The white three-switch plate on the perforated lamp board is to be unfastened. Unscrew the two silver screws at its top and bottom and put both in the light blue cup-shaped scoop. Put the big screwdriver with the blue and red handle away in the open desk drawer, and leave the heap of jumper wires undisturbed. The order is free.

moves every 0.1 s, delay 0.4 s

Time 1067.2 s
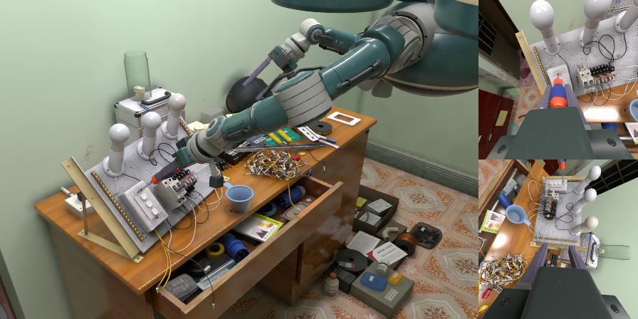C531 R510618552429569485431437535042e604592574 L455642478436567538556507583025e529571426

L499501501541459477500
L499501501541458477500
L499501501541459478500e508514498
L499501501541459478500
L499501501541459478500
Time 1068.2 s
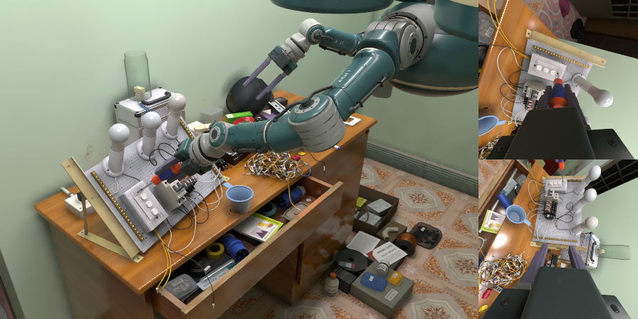C531 R510618552429569485431437535042e604592574 L456643478434565538426435482025e535581424

L499501502541459478500
L499501501541459477500
L499501502541459477500
L499501502541459477500
L499501502541459477500
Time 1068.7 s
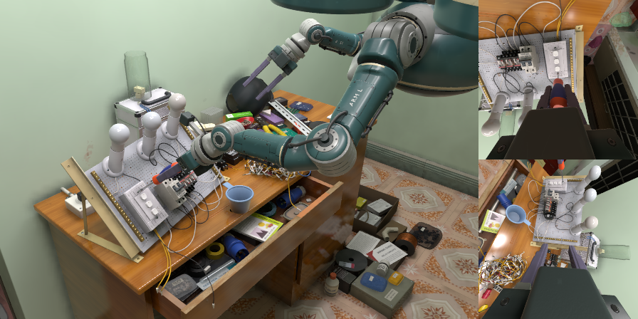C531 R510618552429569486431437535042e604592574 L456643478433565536457506410025e544596428

L499500502541459477500
L498500501541460478500
L498500501541460477500
L498500501541459477500
L498500501541459477500
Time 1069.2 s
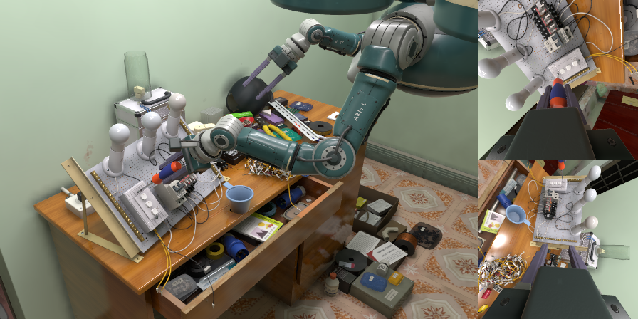C531 R510618552429569486431437535042e604592574 L456642478434566535537569438025e548608442

L498500501541459478500
L498501501541459478500e496499520
L498500501541459477500e497498510
L498500500541460478500
L498500500538462479500
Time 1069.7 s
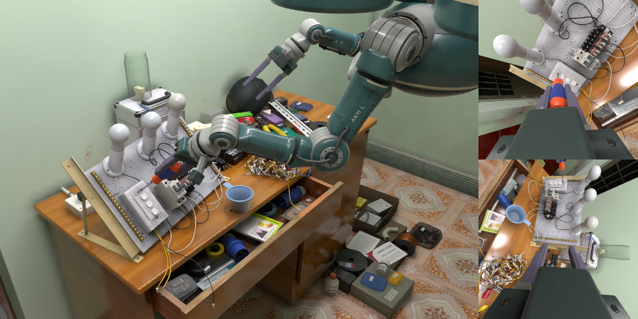C531 R510618552429569486431437535042e604592574 L455642478436567537577554534025e548613458

L498501501524476487500
L498501501510490495500
L498501501502498499500
L498500501
hold
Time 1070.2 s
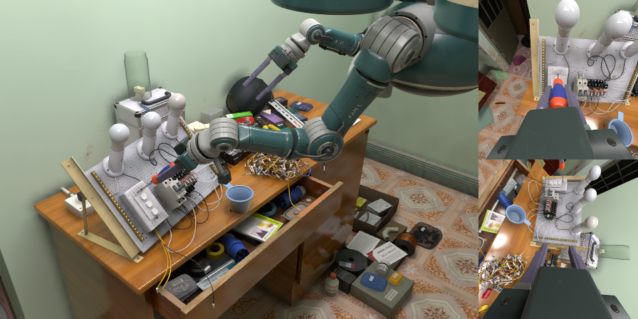C531 R510618552429569486431437535042e604592574 L455642478436567538536482591025e547612467

hold
L501498500
L504496498497503502500
L503496498484517510500
L501498498469532518500
L500499500461539522500
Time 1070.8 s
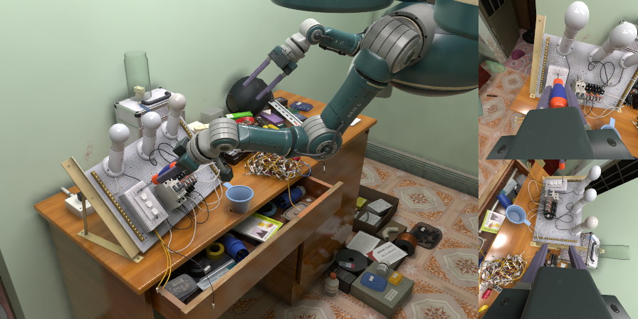C531 R510618552429569485431437535042e604592574 L455642478436567539532477592025e546612469

L500500501459541523500
L500500501459541523500
L500499500459541523500
L501499500460540523500
L501500500460541523500
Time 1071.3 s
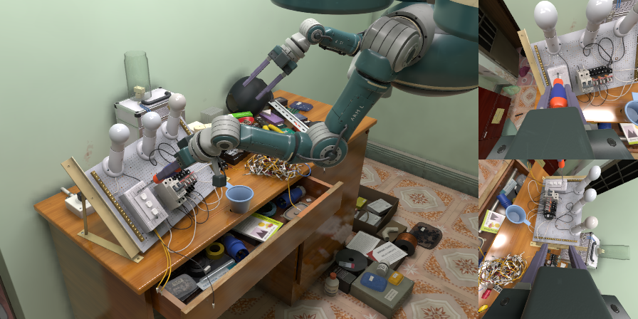C531 R510618552429569485431437535042e604592574 L456641477436567538564519575025e549613461

L501500500460541523500
L500500500460541523500
L500500500459541523500
L500500500459541523500
L500500500460541522500
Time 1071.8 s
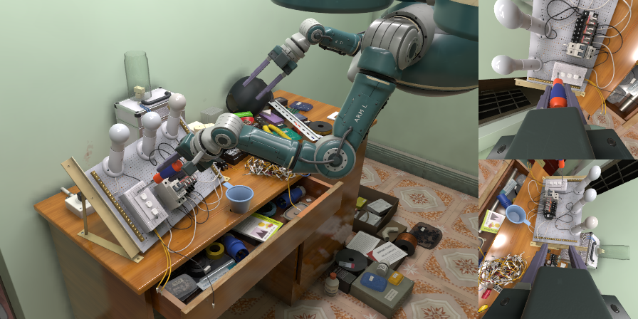C531 R510618552429569485431437535042e604592574 L457641477435567536566573484025e549610445

L500500500460541522500
L500500499460541523500e486469478
L501500499459541523500
L500500499460540523500
L500500500460540522500
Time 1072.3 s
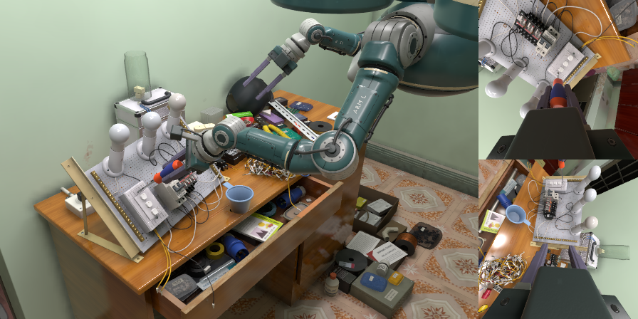C531 R510618552429569485431437535042e604592574 L457641478433566536496545411025e546600431

L500500499460540522500
L499499499459541523500
L499499500460541523500
L499499500459541523500
L500499499459540522500
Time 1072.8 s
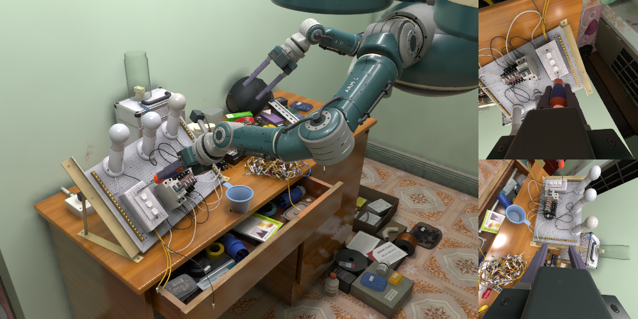C531 R510618552429569485431437535042e604592574 L457642477433564538431466436025e539585423

L500499499460540522500
L500499500460541522500
L500500500459541523500
L500500500460540523500
L500500501459540523500
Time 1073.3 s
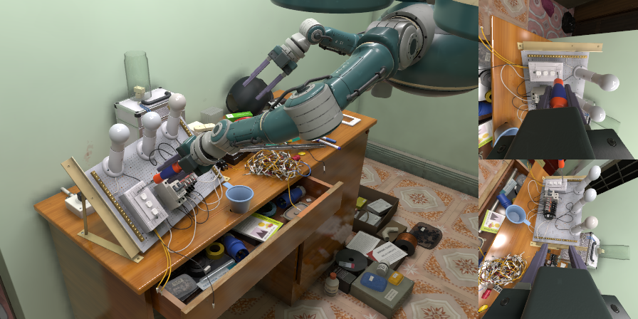C531 R510618552429569486431437535042e604592574 L457641477434565539444424532025e532574423

L499499500459540523500
L500499501459541522500
L500500500459541523500
L500500501462538521500
L499501501475525514500
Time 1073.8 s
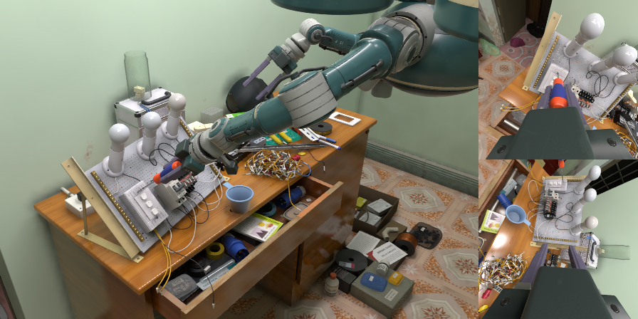C531 R510618552429569486431437535042e604592574 L457641477436566539520465592025e530570424

L498501502
hold
hold
L500500499500500500500
hold
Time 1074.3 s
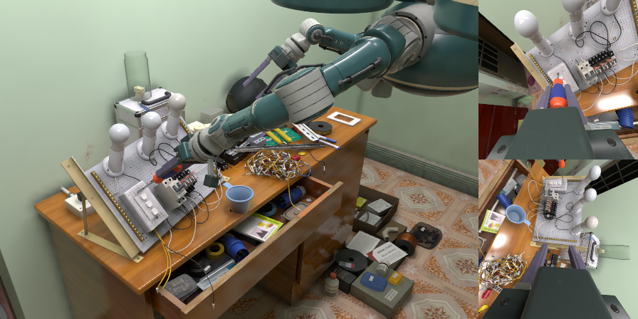C531 R510618552429569486431437535042e604592574 L456641477436567537572536559025e529569425

hold
L498500501
L497501501
L498502501
L499502501
L499501501
hold
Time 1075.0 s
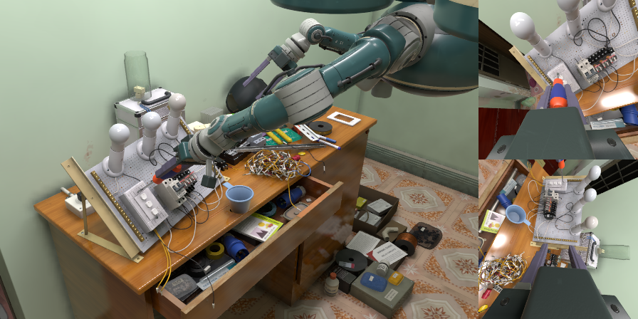C531 R510618552429569486431437535042e604592574 L456642478436567537573537558025e529569426

hold
L499501501516484491500
L499501501532467482500
L499501500541459478500
L499501500541459477500
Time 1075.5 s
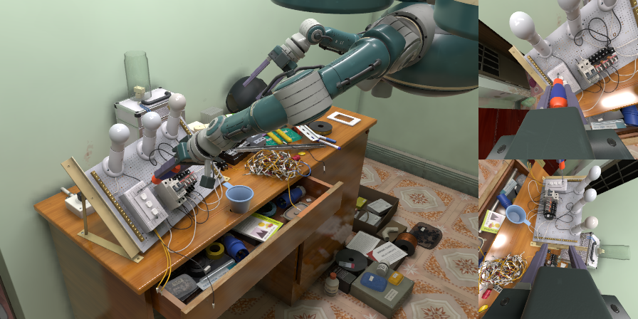C531 R510618552429569485431437535042e604592574 L455642478436567537573537558025e528570426

L499501500541459477500
L499501501542458477500
L499501500541459477500
L499501500542458477500
L499501501542458477500
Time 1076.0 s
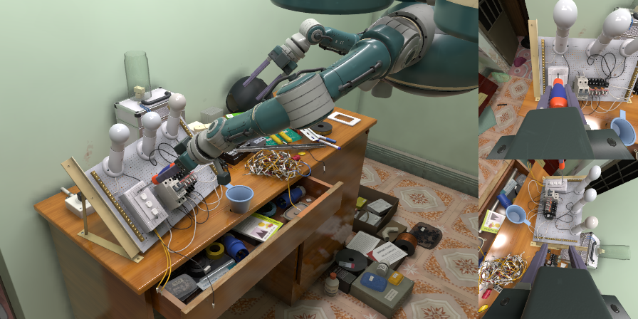C531 R510618552429569485431437535042e604592574 L455642478436567539536482591025e529571425

L499502501542458477500
L499501501541459477500e509516499
L499501501541459477500
L499501501541459477500
L500502501542458477500
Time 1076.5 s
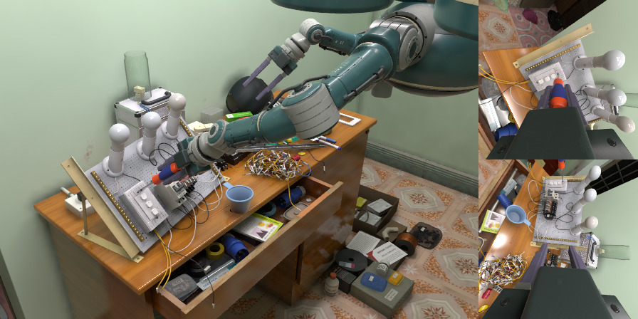C531 R510618552429569485431437535042e604592574 L456643478435565539456426551025e532576424

L500502501541458478500
L500501501541458477500
L499501501541459477500e514530517
L499501501542459477500
L499501502541459477500
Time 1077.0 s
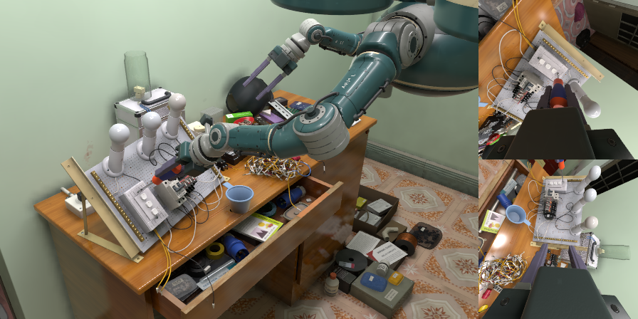C531 R510618552429569485431437535042e604592574 L456643478434565538426452453025e538586424

L499501502541458477500
L499501502540459477500
L499501501541459477500
L498500501541459477500
L498500501541459477500
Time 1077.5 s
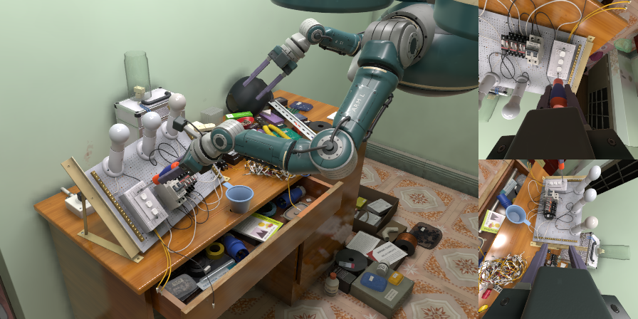C531 R510618552429569486431437535042e604592574 L456643478434565537479531407025e546602433

L498500501540459477500
L498500501541459478500
L498500501541459477500
L498500501541459477500
L498501501540459477500e496499519
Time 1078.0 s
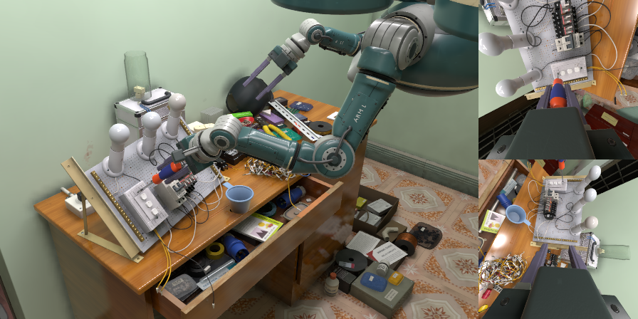C531 R510618552429569486431437535042e604592574 L456642478435567536557574464025e549611448

L498501500541459478500e498499509
L498501500541460478500
L498501500538462479500
L498500501524475486500
L498501501510490495500
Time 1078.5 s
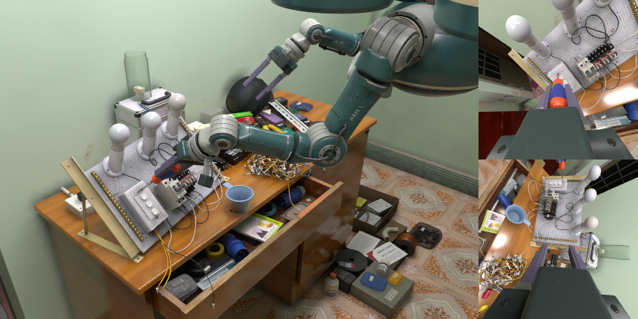C531 R510618552429569486431437535042e604592574 L455642478436568537572534561025e548612463

hold
hold
L498500501
L500499500
L503497499
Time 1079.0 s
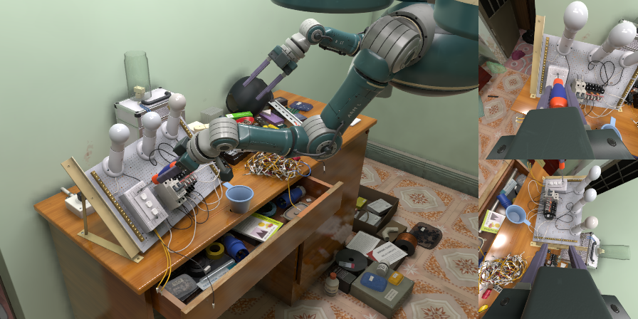C531 R510618552429569486431437535042e604592574 L455642478436567539532478592025e546611469

L504496498491509505500
L502497498475525514500
L500498499463536520500
L500499500460540523500
L500499501460541523500
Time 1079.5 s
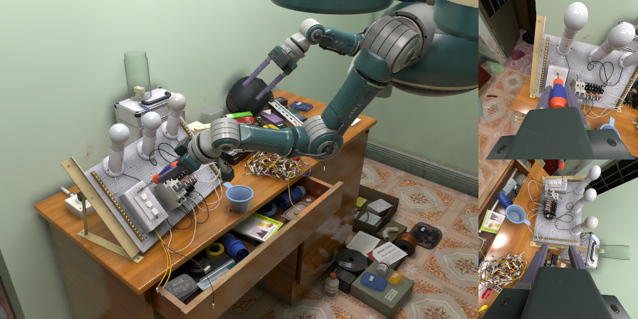C531 R510618552429569486431437535042e604592574 L456642477436566539533478592025e547612469

L500500500460541523500
L500500500459541523500
L501500500460540523500
L501500500460541523500
L500500500460541523500
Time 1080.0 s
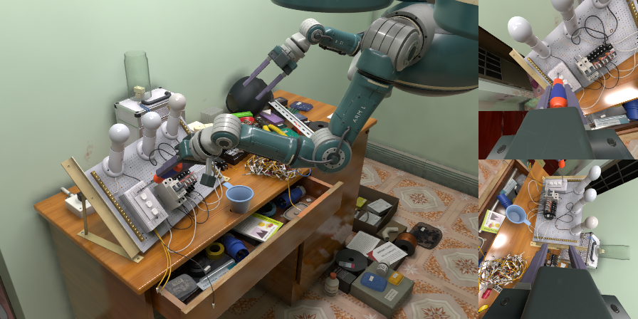C531 R510618552429569485431437535042e604592574 L457641477436567537576548544025e549613456

L500500500460540522500
L501500500460540522500
L500500500459541523500
L500500500460541523500
L500500500460541523500e487471476
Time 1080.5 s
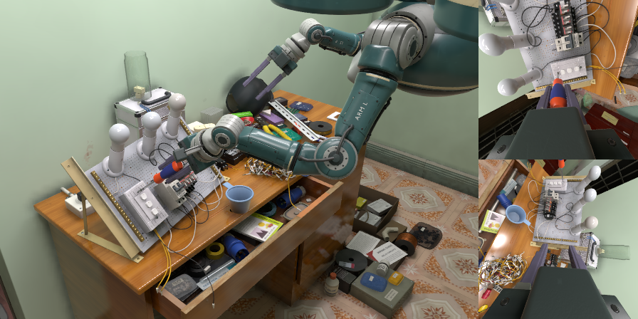C531 R510618552429569485431437535042e604592574 L457641477434566536544572447025e549608440

L500500499460541523500
L500500499459541523500
L500500499459540522500
L500499500460540522500
L500499499460541523500
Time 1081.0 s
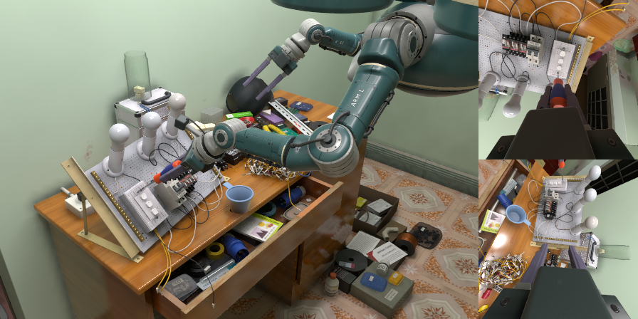C531 R510618552429569485431437535042e604592574 L457642477433565537464515408025e544596427

L500499499460541522500
L499500500459540522500
L499499500459540523500
L500499499459541523500
L500499499460541522500
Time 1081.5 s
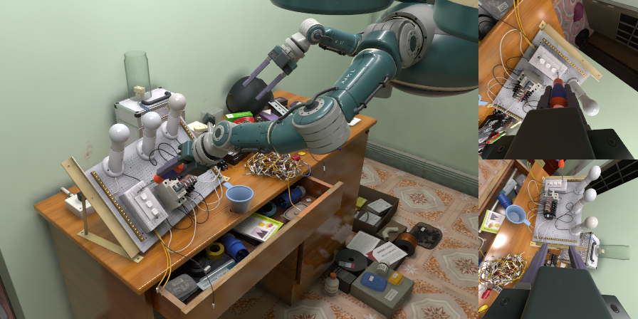C531 R510618552429569485431437535042e604592574 L457642477434564539425440471025e537581422

L499499500460540522500
L500500500460540523500
L500500501460540523500
L500499501459541523500
L499499501458541523500
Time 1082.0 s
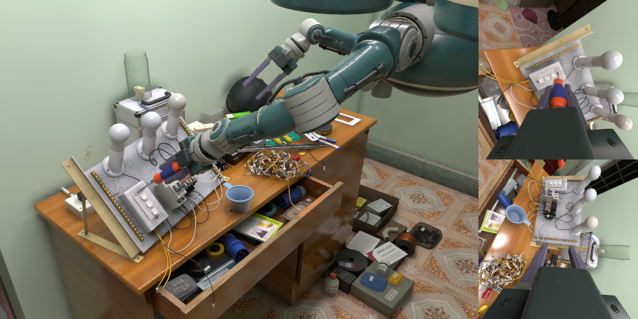C531 R510618552429569486431437535042e604592574 L457641477436565540471431566025e531572423

L500500500459540522500
L500500501459540522500
L500500501468533518500
L499501501484517509500
L498502501495505503500
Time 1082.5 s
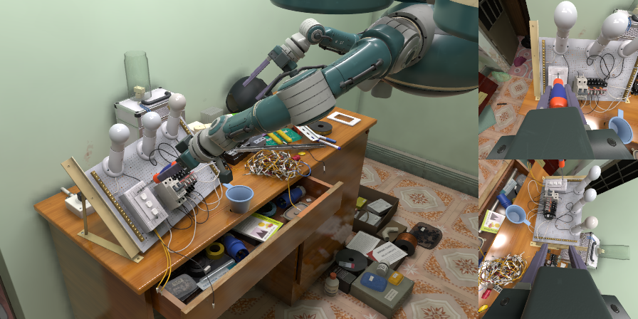C531 R510618552429569486431437535042e604592574 L456641477436567538549497587025e530569424

L499501501
hold
hold
hold
L499501501
